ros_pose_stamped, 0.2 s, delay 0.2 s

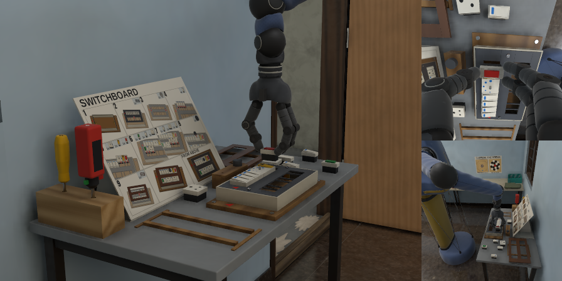R 677 -348 107, -1 0 -100, -100 7 1, 39, tips 0 -32 177, 15 30 178, -15 30 178. Camera 136 995 467, 46 -86 -23, -88 -47 -2
pose: {position: {x: 0.6767, y: -0.3478, z: 0.1070}, orientation: {x: 0.680, y: -0.733, z: -0.003, w: 0.002}}
gripper: {position: 0.0393}
thumb: {thumb_x: 0.0000, thumb_y: -0.0320, thumb_z: 0.1765}
index: {index_x: 0.0152, index_y: 0.0295, index_z: 0.1782}
middle: {middle_x: -0.0152, middle_y: 0.0299, middle_z: 0.1781}

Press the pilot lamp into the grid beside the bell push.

pose: {position: {x: 0.6770, y: -0.3471, z: 0.1037}, orientation: {x: 0.680, y: -0.733, z: -0.004, w: 0.000}}
gripper: {position: 0.0245}
thumb: {thumb_x: 0.0000, thumb_y: -0.0239, thumb_z: 0.1746}
index: {index_x: 0.0152, index_y: 0.0225, index_z: 0.1765}
middle: {middle_x: -0.0152, middle_y: 0.0241, middle_z: 0.1770}
